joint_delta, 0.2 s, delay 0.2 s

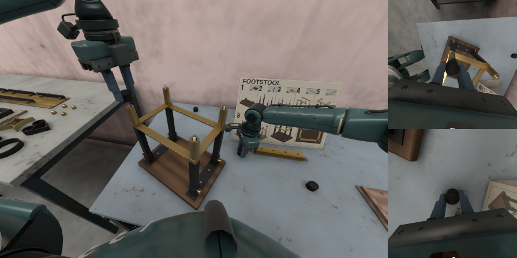R joints 91 30 -112 84 93 -69 -49, 512 -151 17, 0 0 -100, 98 22 0, 31. L joints 128 51 -100 103 118 -104 123, 405 236 328, 0 0 -100, 94 -34 0, 31. Torso joints 276. Base. Head 8 42. Camera 112 11 490, 74 10 -67, 14 -99 0

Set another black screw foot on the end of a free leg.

R536513524522520456475469 L500500500500500500500471
